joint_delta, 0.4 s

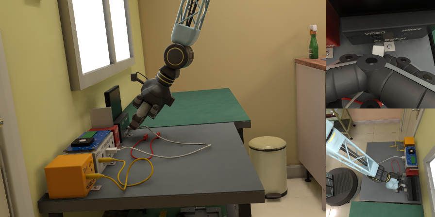R joints 22 67 -2 91 11 -15 84, 838 -368 849, 53 -31 -79, -48 -88 3, 12, tips 0 -24 164, 30 -54 60, 0 11 173, -30 -55 59. Torso joints 678. Camera 1005 783 1126, -22 -96 -20, -97 24 -10

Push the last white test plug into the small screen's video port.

R626509628485360535465488t500510494i500501500m500485493r500500499
